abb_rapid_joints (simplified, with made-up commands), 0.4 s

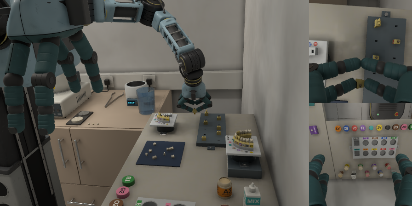R joints 20 107 -2 124 -66 96 122, 341 -360 375, 0 0 -100, 0 100 0, 112, tips 19 -66 131, 19 66 131, -19 66 131, -19 -66 131. L joints 85 49 -117 101 -112 80 63, 440 310 82, -2 37 -93, 100 7 1, 0, tips 19 8 108, 19 -7 107, -19 -14 109, -19 13 109. Torso joints 831. Base. Camera 541 -655 489, -24 90 -36, 97 23 -8
T_ROB_R: MoveAbsJ [19.9,106.8,-1.8,124.3,-66.2,95.9,122.4], v10, fine, tool0;
T_ROB_R: g_MoveTo 111.7;
T_ROB_R: Set_thumb [18.6,-65.9,131.1];
T_ROB_R: Set_index [18.6,65.7,131.2];
T_ROB_R: Set_middle [-18.6,65.7,131.2];
T_ROB_R: Set_ring [-18.6,-65.8,131.2];
T_ROB_L: MoveAbsJ [84.9,49.4,-116.6,100.7,-111.9,79.6,62.7], v10, fine, tool0;
T_ROB_L: g_MoveTo 0.0;
T_ROB_L: Set_thumb [18.6,7.8,107.8];
T_ROB_L: Set_index [18.6,-6.7,107.2];
T_ROB_L: Set_middle [-18.6,-13.7,108.8];
T_ROB_L: Set_ring [-18.6,13.3,108.9];
Set_torso [831.4];
Set_base [0.0,0.0,0.0];

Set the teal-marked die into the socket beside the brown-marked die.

T_ROB_R: MoveAbsJ [19.7,106.8,-1.7,124.3,-66.3,95.8,122.4], v10, fine, tool0;
T_ROB_R: Set_thumb [18.6,-65.8,131.2];
T_ROB_R: Set_ring [-18.6,-65.7,131.2];
T_ROB_L: MoveAbsJ [85.4,63.5,-121.0,123.3,-117.5,83.9,79.3], v300, fine, tool0;
T_ROB_L: g_MoveTo 0.1;
T_ROB_L: Set_thumb [18.6,8.1,108.0];
T_ROB_L: Set_index [18.6,-6.4,108.2];
T_ROB_L: Set_middle [-18.6,-11.5,107.7];
T_ROB_L: Set_ring [-18.6,11.1,107.8];
Set_base [-0.1,0.2,0.0];
